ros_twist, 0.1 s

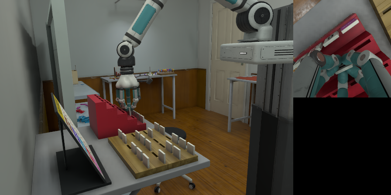R 624 25 73, -1 6 -100, 93 37 2, 13, tips 0 -13 145, 12 -6 145, 8 13 146, -8 13 146, -12 -6 145. Camera 596 967 324, -5 -98 -22, -100 6 -3

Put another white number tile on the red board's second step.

twist: {linear: {x: -0.002, y: 0.015, z: -0.011}, angular: {x: -0.17, y: -0.10, z: 0.00}}
gripper: {position: 0.000}
thumb: {thumb_x: 0.000, thumb_y: 0.000, thumb_z: 0.000}
index: {index_x: 0.000, index_y: 0.000, index_z: 0.000}
middle: {middle_x: 0.000, middle_y: 0.000, middle_z: 0.000}
ring: {ring_x: 0.000, ring_y: 0.000, ring_z: 0.000}
little: {little_x: 0.000, little_y: 0.000, little_z: 0.000}
